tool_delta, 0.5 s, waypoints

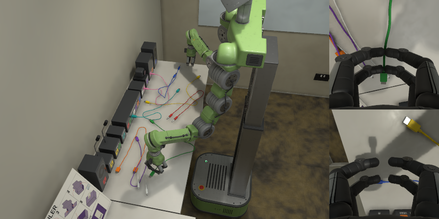R 151 1324 1866, -1 100 0, -23 0 -97, 14, tips 18 -15 130, 18 15 131, -18 15 131, -18 -15 131. L -98 1324 903, 0 100 1, 83 0 -56, 0, tips 18 8 132, 18 -7 132, -18 -8 131, -18 8 131. Base. Camera 2249, -3 70 72, 100 4 0

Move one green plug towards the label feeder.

R500500500500500500499t500500500i500500499m500500500r500499500 L481586548500499456500t500495497i500507496m500506496r500493496 B500500500
